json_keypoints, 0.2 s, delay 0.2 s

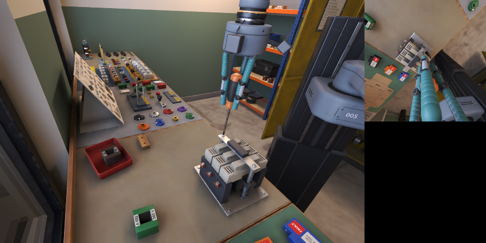R 245 -336 1122, -2 -2 -100, -71 -71 3, 28. Base. Camera 732 -283 1345, -78 -32 -54, -41 91 4
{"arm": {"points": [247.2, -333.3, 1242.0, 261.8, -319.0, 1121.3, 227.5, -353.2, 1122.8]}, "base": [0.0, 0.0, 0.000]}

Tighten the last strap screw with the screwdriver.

{"arm": {"points": [248.3, -334.4, 1239.0, 264.9, -338.1, 1118.6, 226.6, -330.8, 1119.5]}, "base": [-0.1, 0.0, 0.000]}
